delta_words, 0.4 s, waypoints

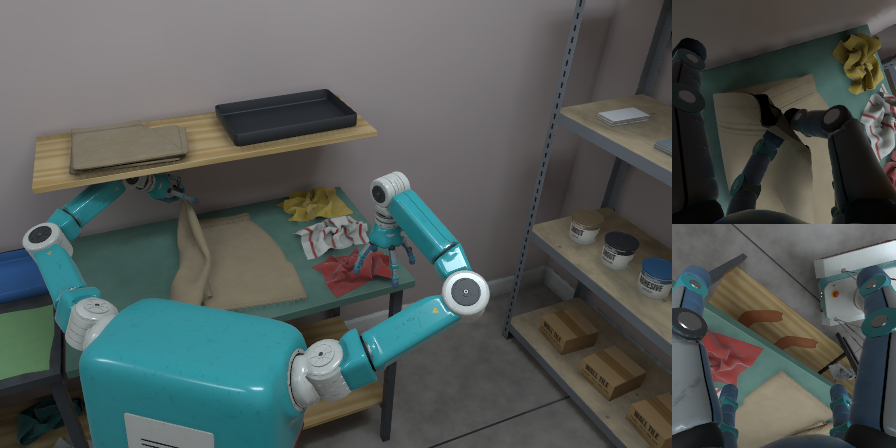R 122 849 1104, -1 100 0, -96 -1 -28, 126, tips 0 -73 123, 72 0 123, 0 72 123, -72 0 123. L -489 909 1555, 52 62 59, 40 -79 47, 0, tips 0 8 121, 75 0 122, 0 -5 119, -75 0 122. Base. Camera 1858, 0 55 83, 100 0 0

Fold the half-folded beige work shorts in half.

R left 2 near 2t500500500m500500500 L right 50 up 1 away 14 cw 4t500489493i501500499m500514491 B500496537
